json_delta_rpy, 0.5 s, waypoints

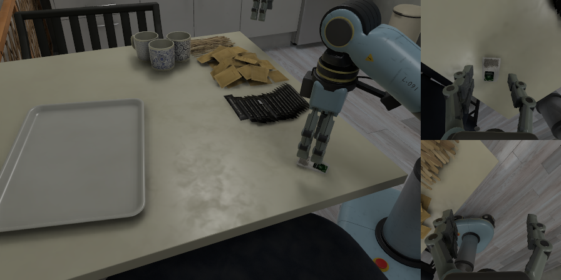R 628 -241 77, 0 0 -100, 0 -100 0, 104. L 340 340 47, 2 -1 -100, -7 -100 1, 57. Camera 318 876 453, 32 -72 -62, -91 -41 1

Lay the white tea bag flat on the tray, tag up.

{"right": {"position": {"x": 0.3, "y": -0.1, "z": 1.2}, "rotation": {"roll": 0.0, "pitch": -0.1, "yaw": 0.0}}, "left": {"position": {"x": -0.6, "y": -0.2, "z": -43.1}, "rotation": {"roll": 0.2, "pitch": 1.4, "yaw": -0.3}}}
